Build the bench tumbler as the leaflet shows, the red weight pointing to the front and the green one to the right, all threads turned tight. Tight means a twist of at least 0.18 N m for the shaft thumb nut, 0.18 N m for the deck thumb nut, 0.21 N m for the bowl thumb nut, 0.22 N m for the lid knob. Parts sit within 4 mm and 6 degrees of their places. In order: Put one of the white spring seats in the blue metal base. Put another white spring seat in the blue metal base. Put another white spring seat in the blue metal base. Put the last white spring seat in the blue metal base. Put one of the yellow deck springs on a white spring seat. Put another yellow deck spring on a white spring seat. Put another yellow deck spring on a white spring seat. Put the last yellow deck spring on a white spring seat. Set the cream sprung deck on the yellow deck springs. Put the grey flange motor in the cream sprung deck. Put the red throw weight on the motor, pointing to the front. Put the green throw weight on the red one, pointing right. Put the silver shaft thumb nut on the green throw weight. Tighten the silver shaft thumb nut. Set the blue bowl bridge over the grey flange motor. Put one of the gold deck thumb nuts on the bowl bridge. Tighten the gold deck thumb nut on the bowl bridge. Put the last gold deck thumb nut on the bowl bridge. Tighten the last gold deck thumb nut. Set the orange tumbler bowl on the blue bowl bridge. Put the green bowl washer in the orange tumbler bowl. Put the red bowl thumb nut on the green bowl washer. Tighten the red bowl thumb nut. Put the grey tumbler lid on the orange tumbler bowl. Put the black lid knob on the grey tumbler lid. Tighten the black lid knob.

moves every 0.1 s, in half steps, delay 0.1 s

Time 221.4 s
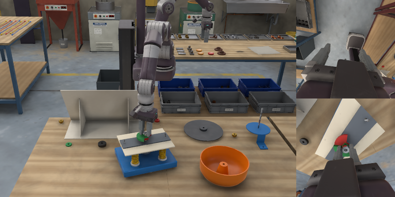C526 R501687539499600499591500459025e512583590 L604644780501600500505500400094e550549760

hold
hold
R499498503500550500500
R499498503500600500500
R499498503500616500500
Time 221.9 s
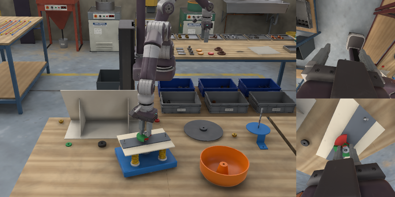C526 R501687539499600499584500445025e512583590 L604644780501600500505500400094e550549760

R499498503500616500500
R499498503500616500500
R499498503500616500500
R499498503500616500500
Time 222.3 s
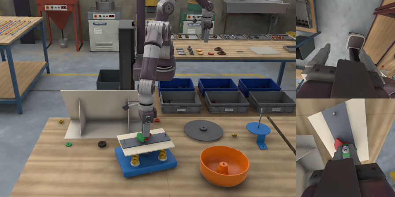C526 R501687539499600499510499400025e512583590 L604644780501600500505500400094e550549760

R499498503500616500500
R499498503500616500500
R499498503500616500500
R499498503500618500500
